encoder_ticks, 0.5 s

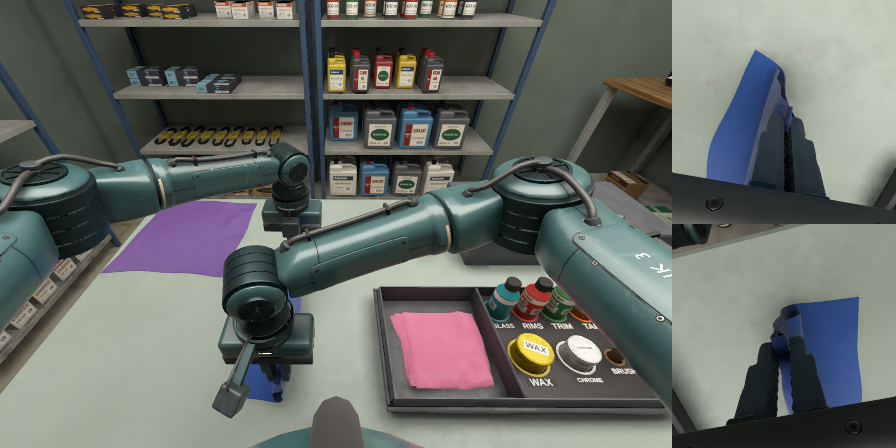R joints 88 -1 -102 104 85 -79 105, 303 86 99, 0 1 -100, 0 100 1, 11. L joints 87 16 -100 66 91 -79 -130, 558 86 98, 1 1 -100, -1 -100 -1, 3. Torso joints 427. Base. Head 0 40. Camera 114 0 544, 77 0 -64, 0 -100 0
3046,2041,891,3227,3013,1153,3241,11,3039,2231,910,2801,3084,1145,565,3,427,0,0,2048,2048,2502

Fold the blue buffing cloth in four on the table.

3010,2119,832,3289,2945,1195,3242,8,2994,2138,890,2708,3072,1186,572,4,428,0,0,2048,2048,2503
